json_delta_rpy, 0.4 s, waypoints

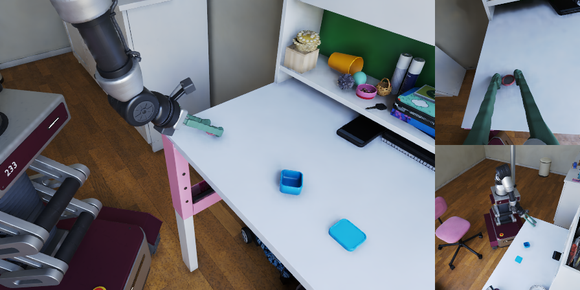R 542 193 18, 45 61 -65, 81 -59 0, 31. Camera 675 -447 521, -14 74 -65, 99 17 -1

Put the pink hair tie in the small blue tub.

{"arm": {"position": {"x": 0.1, "y": -3.1, "z": 2.3}, "rotation": {"roll": -0.1, "pitch": -0.1, "yaw": -0.1}, "grip": 0.32}}
